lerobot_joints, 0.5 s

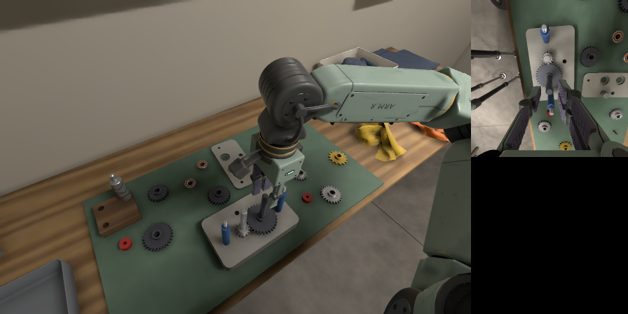R joints 67 111 -62 126 -57 98 -18, 550 22 1004, 0 1 -100, 100 -10 0, 31. Torso joints 618. Base. Camera 369 227 1421, 54 -37 -75, -55 -83 1
{"j1.pos": 67.2, "j2.pos": 111.0, "j3.pos": -62.2, "j4.pos": 126.4, "j5.pos": -56.6, "j6.pos": 97.6, "j7.pos": -17.6, "grip.pos": 26, "t1.pos": 617.7, "forward.pos": 0.0, "left.pos": 0.0, "turn_left.pos": 0.0}

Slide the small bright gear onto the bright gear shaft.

{"j1.pos": 74.7, "j2.pos": 106.6, "j3.pos": -61.6, "j4.pos": 120.4, "j5.pos": -60.6, "j6.pos": 104.4, "j7.pos": -32.2, "grip.pos": 30, "t1.pos": 618.3, "forward.pos": -0.2, "left.pos": -0.2, "turn_left.pos": 0.0}
